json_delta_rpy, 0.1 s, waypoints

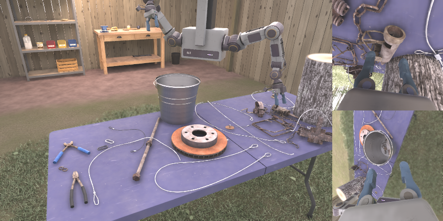R 393 -209 510, 35 32 -88, -11 -92 -38, 53. L 143 569 70, 26 33 -91, -79 61 0, 53. Base. Camera 1661 497 639, -81 -39 -43, -44 90 0

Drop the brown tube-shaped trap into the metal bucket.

{"right": {"position": {"x": 0.4, "y": -0.4, "z": -0.3}, "rotation": {"roll": 0.2, "pitch": 0.1, "yaw": 0.0}}, "left": {"position": {"x": 12.7, "y": 17.5, "z": -43.2}, "rotation": {"roll": -0.5, "pitch": 0.2, "yaw": -0.4}}, "base": {"forward": -0.1, "left": 0.4, "turn_left": 0.0}}
